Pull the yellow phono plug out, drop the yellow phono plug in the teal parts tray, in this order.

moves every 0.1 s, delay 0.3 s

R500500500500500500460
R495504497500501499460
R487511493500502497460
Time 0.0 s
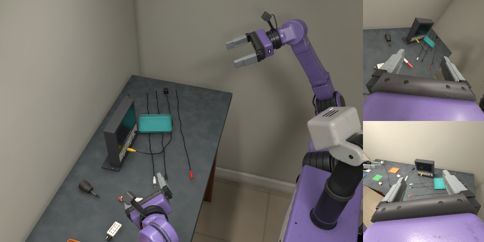C544 R543669502407532485482496598094e641719496 L477706394476536590585463537094e514709267

R475522488499504495476
R464531483499506492500
R457539479499507491500
R453542477499507490500
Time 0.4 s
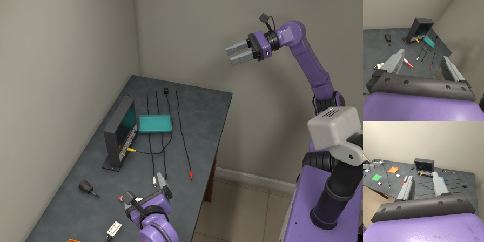C544 R541671500407534486484496599034e641719496 L477706394476536590585463537094e514709267

R452544477499508490500
R452544477499508490500
R453544477499508490500
R453544478499508490500
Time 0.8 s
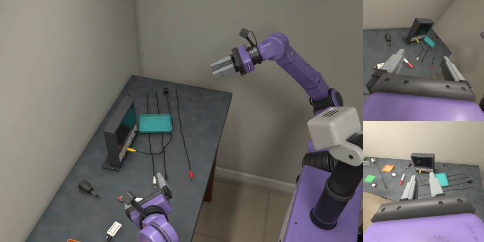C544 R525685493411545493492499600032e637716497 L477706394476536590585463537094e514709267

R453544478499508489500
R453544479499508489500
R453545480499508490500
R453546480499508490500
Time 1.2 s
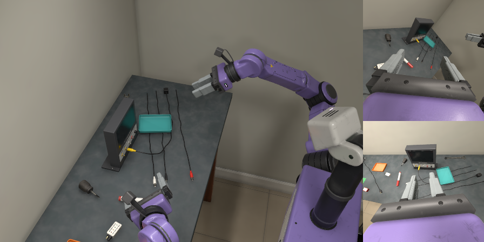C544 R509700486417555501501501600032e628708498 L477706394476536590585463537094e514709267

R453546481499508490500
R453546482499508490500
R453546483499508490500
R454547485499508490500
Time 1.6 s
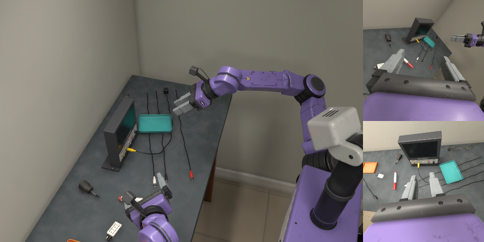C544 R493715479425565507511502599032e613700497 L477706394476536590585463537094e514709267

R454548486499508490500
R455549489499508490500
R458547492499507492500
R464542495499506494500
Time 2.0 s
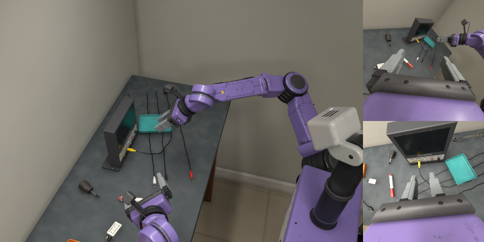C544 R478731474434574512520501598032e594696491 L476706394476536590585463537094e514709267

R472534498500504496500
R480525501
R487515502
hold
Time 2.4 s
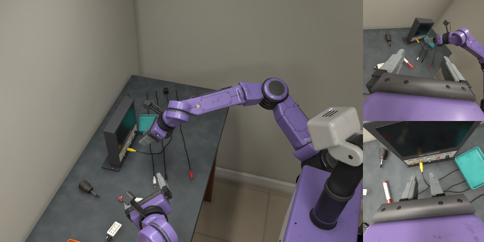C544 R465745471442580516527500596032e578698484 L476706394476536590585463537094e514709267

hold
R500500500
R500500500
hold
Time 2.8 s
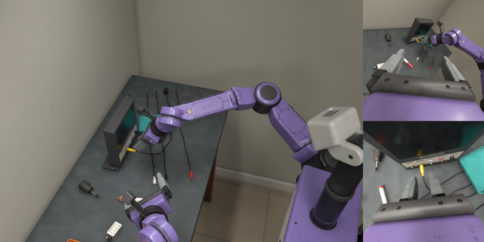C544 R462749472442580516527500596032e575700483 L477706394476536590585463537094e514709267

R499501500
R495505500
R491510501
R485517502
R483522503
R483521503
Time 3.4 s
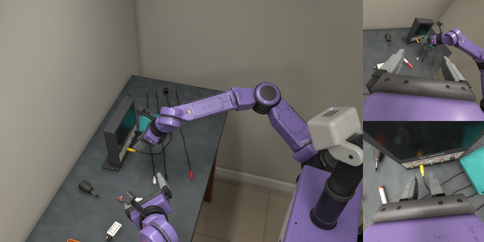C544 R461750472442580516527500596032e574701482 L477706394476536590585463537094e514709267

R486519503
R490513502
R494508502500500500500
R497505501
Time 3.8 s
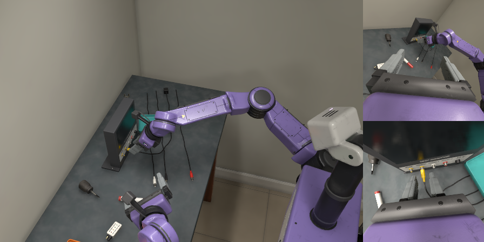C544 R456756473443580516527500596032e570704480 L476706394476536590585463537094e514709267

hold
hold
hold
R500499500500500500468
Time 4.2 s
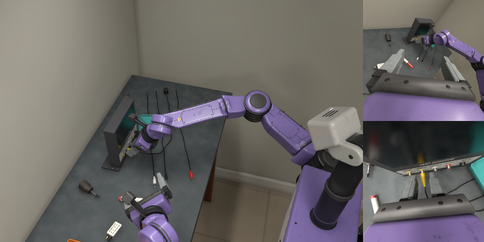C544 R453760473443580516527500596032e567707479 L476706394476536590585463537094e514709267

hold
hold
hold
R501500500
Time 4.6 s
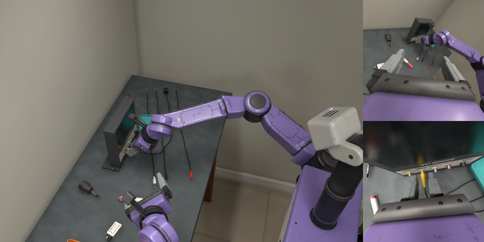C544 R453760473443580516527500596011e567707479 L476706394476536590585463537094e514709267

R503500499
R506500498
R511500497
R515499496
R519499494
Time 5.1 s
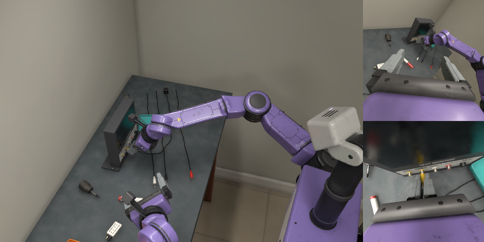C544 R453760473442580516527500596010e568706479 L476706394476536590585463537094e514709267

R520499494
R517499495
R513501496
R509502497
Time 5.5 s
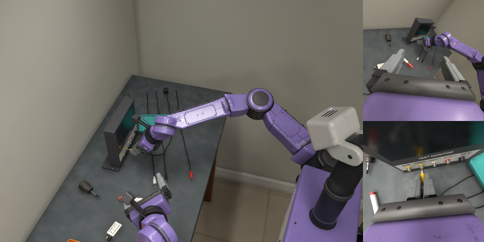C544 R459759472442580516527500596010e571705482 L477706394476536590585463537094e514709267

hold
hold
hold
hold
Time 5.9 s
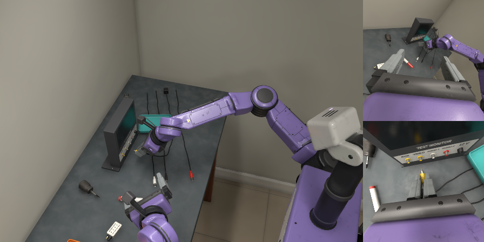C544 R462760471443580516527500596010e574704484 L476706394476536590585463537094e514709267

R502499507499503500500
R504499514497507499500
R507498525495513499500
R509499533494517498500
R510498538494520497500
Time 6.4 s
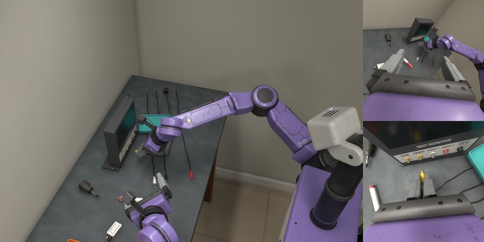C544 R462760471443580516528500596010e574704484 L476706394476536590585463537094e514709267

R510498540493521497500
R510497540493522497500
R510498540493522497500
R510498540493522497500
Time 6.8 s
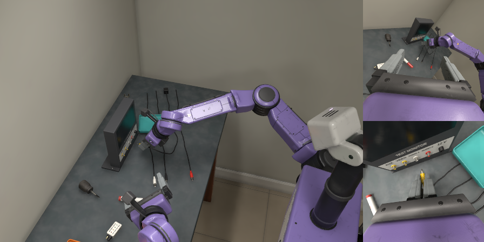C544 R465759483449583521547506588010e576704485 L476706394476536590585463537094e514709267

R509499540493521497500
R508499540493521497500
R508499540493521497500
R507500540493522497500
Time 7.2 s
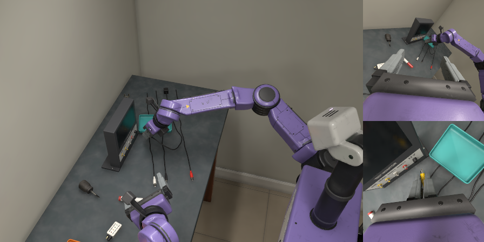C544 R468759496458587526567511573010e575704485 L476706394476536590585463537094e514709267

R506502540493522497500
R504505538494521497500
R503508535494519498500
R501514526495516498500
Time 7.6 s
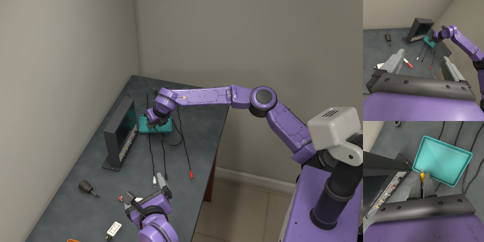C544 R471759509467590528584514553010e571706483 L477706394476536590585463537094e514709267

R500519517497512499500
R499519509499507499500
R499515504
R499509502500501500500
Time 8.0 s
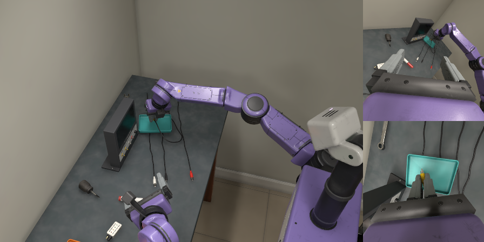C544 R472762520476593527593515533010e564712477 L476706394476536590585463537094e514709267

hold
hold
hold
hold
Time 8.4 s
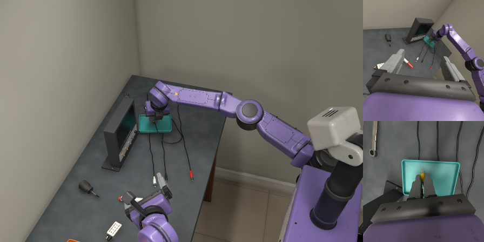C544 R471767522478594527595514529010e562715476 L476706394476536590585463537094e514709267

R500499500500500500522
hold
hold
hold
R500495499
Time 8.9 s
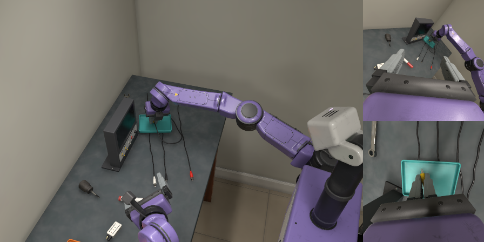C544 R471767522477593527595514529011e562715476 L476706394476536590585463537094e514709267

R501486499
R503472498
R507460496
R511452493
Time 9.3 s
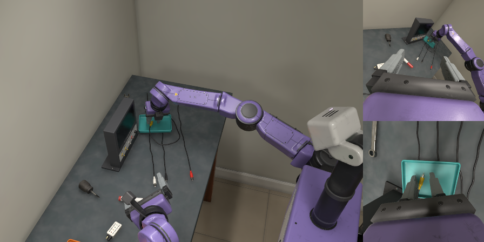C544 R471766522478594527595514529032e562714476 L476706394476536590585463537094e514709267

R516451490
R518455489
R519463489
R516474490
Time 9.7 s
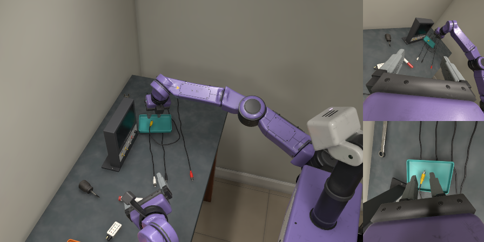C544 R474753520477593528595514529032e566706478 L476706394476536590585463537094e514709267

R510485494
hold
R501499499
hold
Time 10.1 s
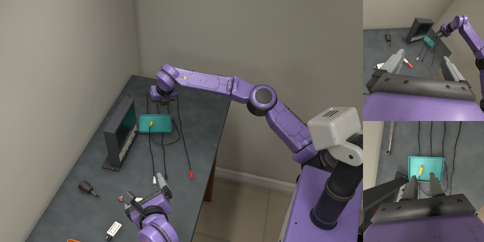C544 R479741517477593528595515529032e573699481 L477706394476536590585463537094e514709267

hold
hold
hold
hold
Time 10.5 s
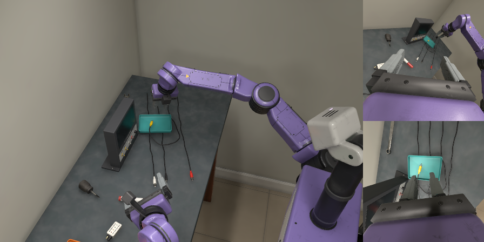C544 R480741516477593527595514529032e573699481 L476706394476536590585463537094e514709267

hold
hold
hold
hold
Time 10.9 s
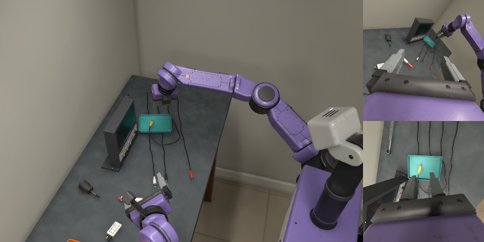C544 R480741516478594527595514529032e573699481 L476706394476536590585463537094e514709267

hold
hold
hold
hold
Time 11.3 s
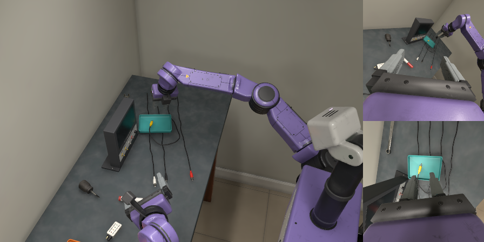C544 R480741516478594527595514529032e573699481 L476706394476536590585463537094e514709267

done
